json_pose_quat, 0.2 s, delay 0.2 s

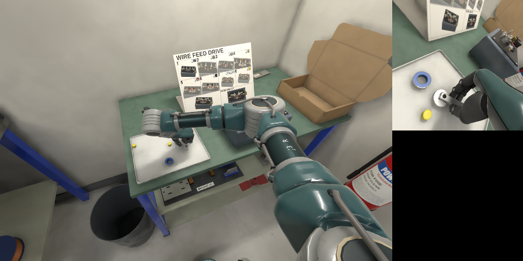R 563 -133 879, 0 0 -100, 31 -95 0, 8, tips 15 34 125, 26 56 126, 7 58 125, -10 40 60, -21 40 54. Camera 128 -31 1442, 63 -24 -74, -36 -93 0
{"arm": {"position": [0.563, -0.133, 0.879], "rotation": [0.000, 0.988, 0.155, -0.002], "gripper": 0.008, "thumb": [0.015, 0.034, 0.125], "index": [0.026, 0.056, 0.126], "middle": [0.007, 0.058, 0.125], "ring": [-0.010, 0.040, 0.060], "little": [-0.021, 0.040, 0.054]}}

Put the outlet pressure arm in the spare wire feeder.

{"arm": {"position": [0.565, -0.158, 0.918], "rotation": [0.000, 0.979, 0.203, -0.003], "gripper": 0.000, "thumb": [0.019, 0.060, 0.114], "index": [0.021, 0.042, 0.120], "middle": [0.005, 0.046, 0.120], "ring": [-0.010, 0.041, 0.057], "little": [-0.021, 0.041, 0.052]}}
